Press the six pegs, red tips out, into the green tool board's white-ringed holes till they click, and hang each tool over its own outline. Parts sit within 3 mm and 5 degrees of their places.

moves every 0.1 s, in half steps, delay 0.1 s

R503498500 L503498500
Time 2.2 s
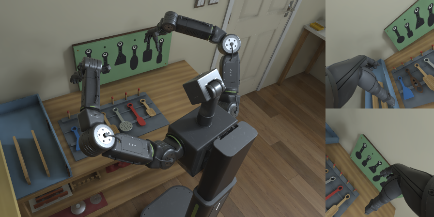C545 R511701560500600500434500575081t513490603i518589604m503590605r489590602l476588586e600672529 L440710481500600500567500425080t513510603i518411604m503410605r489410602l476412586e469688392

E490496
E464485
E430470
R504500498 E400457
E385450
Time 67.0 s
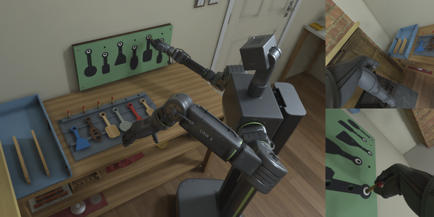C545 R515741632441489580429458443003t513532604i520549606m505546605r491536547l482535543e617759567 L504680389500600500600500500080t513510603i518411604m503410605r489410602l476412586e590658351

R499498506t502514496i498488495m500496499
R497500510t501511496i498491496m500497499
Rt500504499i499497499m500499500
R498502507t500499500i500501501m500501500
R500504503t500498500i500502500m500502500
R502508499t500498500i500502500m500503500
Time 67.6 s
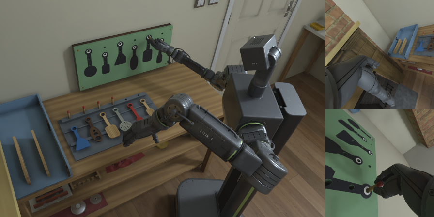C545 R514741633441489580430458443006t512530604i520551606m505547605r491536547l482535543e616759568 L505680389500600500600500500080t513510603i518411604m503410605r489410602l476412586e590658351

R507506490t500498500m500503500
R511504482t500494500i500505500m500508500r500500501l500500501
R519500469m500509500r500499504l500499503
R523498461m500506500r500499503
R523498463t500497500m500502500r500499506l501499504
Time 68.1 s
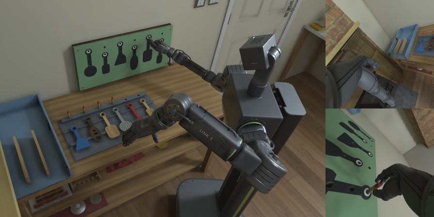C545 R516742630441489580429458443018t512525604i520555606m505556605r491535550l482534545e618760566 L504680389500600500600500500080t513510603i518411604m503410605r489410602l476412586e590658351

R517498473t500504500i500495499m500497500r500499505l501499505
Ri500493499m500495500
R504500495m500495500
Rt500504500i500495500m500495500
Rt500504500i500496500m500495500
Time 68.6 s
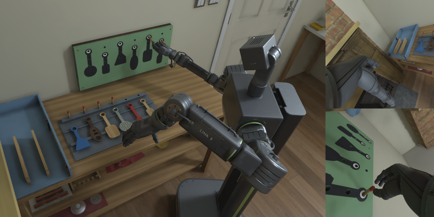C545 R518742625441489580429458443010t512528604i520550605m505552605r492534555l482533550e622762563 L504680389500600500600500500080t513510603i518411604m503410605r489410602l476412586e590658351

Rt500504500i500496500m500495500
Rt500504500i500495500m500495500
Rt500504500i500495500m500495500
Rt500504500m500495500
R498498501i499499500m500499500
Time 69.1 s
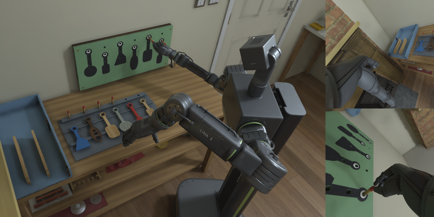C545 R518742626441489580429458443000t512533604i520543605m505544606r492534555l482533550e622762563 L504680389500600500600500500080t513510603i518411604m503410605r489410602l476412586e590658351

R495498506t501506498i499497499m500497498l500500499
R493496510t501512496i498493498m499494497r500500498l500500498
R495496514t502517492i498490496m499491495
R496494515t501508497i499495498m500496498r500500497l501500498
R494494519t501504499i499497499m500498499l501500498
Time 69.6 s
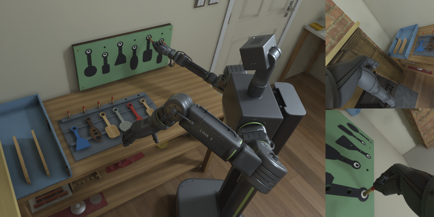C545 R517742627441489580430458443000t512539603i521541605m505542605r492534554l482533549e621762564 L504680389500600500600500500080t513510603i518411604m503410605r489410602l476412586e590658351

R492496523t501503499i498497499r500500498
R490498527m500497499r500501498l500500498
R489500526500500500500l500501499
hold
hold
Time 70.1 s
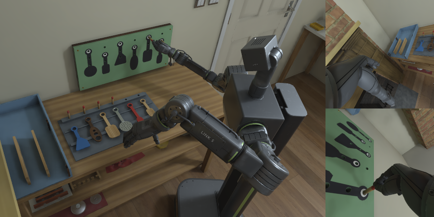C545 R516741628441488580430458442000t513539603i521542606m505543605r492534551l482533546e619760566 L505680388500600501600500500080t513510603i518411604m503410605r489410602l476412586e590658351

hold
Rr500500501
hold
R491504519
R499504506
R511504484
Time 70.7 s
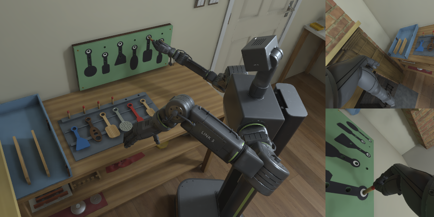C545 R516741629441488580430458442000t513539603i521542606m505543605r492534551l482534546e619760566 L505680388500600501600500500080t513510603i518411604m503410605r489410602l476412586e590658351

R527504455
R543500431t501506498m500496498
R550496423t501508497i498496498r500500499
R544492435t501509497i498495498m499495498
R526496458t501510496m499495497r500501498l500500499
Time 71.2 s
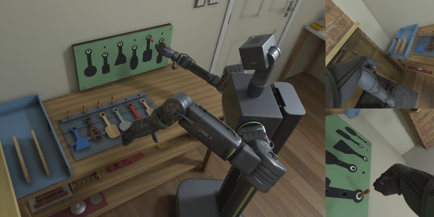C545 R522741619441489580430458443000t513537604i520541605m506542605r492534551l482534546e627764561 L504680389500600500600500500080t513510603i518411604m503410605r489410602l476412586e590658351

R511500482t501511496i498494498m499494497
Rt502512495i498493497l500501499
Rt501509497i498494498m500496498r500500498l500501498
Rt500502499i499498499m500499499r500501498
Rt501501499i500499499r500500499l500500499
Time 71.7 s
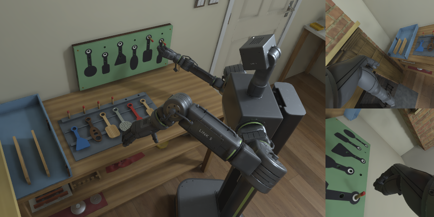C545 R524741615441489580430458442000t513538604i520542605m505542605r492535549l482535544e631765557 L504680389500600500600500500080t513510603i518411604m503410605r489410602l476412586e590658351

Rm499499499r500500501l500499501
Rt501503499r500499502l501499502
B506503500
Rm500499500 B515509500
Rr500500501l500500501 B526516501
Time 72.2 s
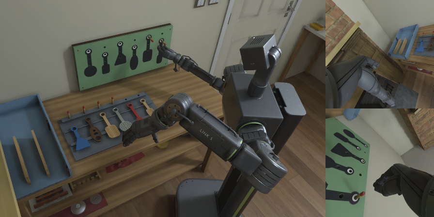C545 R524741615441489580430458442000t512536604i520540605m505542605r492535550l482534545e630765557 L504680389500600500600500500080t513510603i518411604m503410605r489410602l476412586e589658351

B536521501
Ri500501500 B545526501
Rm500498499 B551530501
B555532501
Rt500503498 B557533501
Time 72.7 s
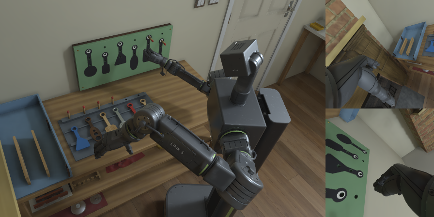C545 R500741601441489580430458442000t512536604i520540605m505542605r492535551l482534546e610765545 L481680375500600500600500500080t513510603i518411604m503410605r489410602l476412586e570658339

Ri501501500 B556533501
B553531502
B548528502
B542524501
B533519500
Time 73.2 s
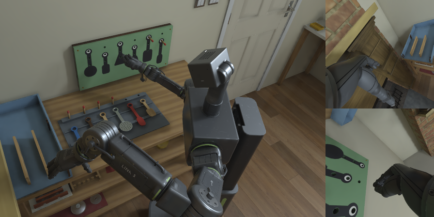C545 R471741584440489580430459442000t512535603i520540605m505542605r492535551l482534546e581765529 L453681357501600500600499501080t513510603i518411604m503410605r489410602l476412586e542658322

B523513500
B512507501
hold
hold
hold
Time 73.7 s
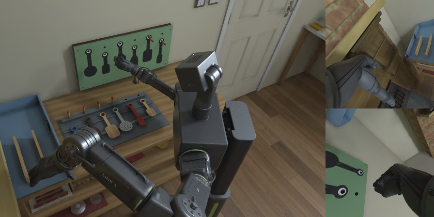C545 R463741579440488579430458442000t512535603i520540605m505542605r492535551l482534546e570765522 L446680352500600500600500501080t513510603i518411604m503410605r489410602l476412586e532658316

hold
hold
hold
hold
hold
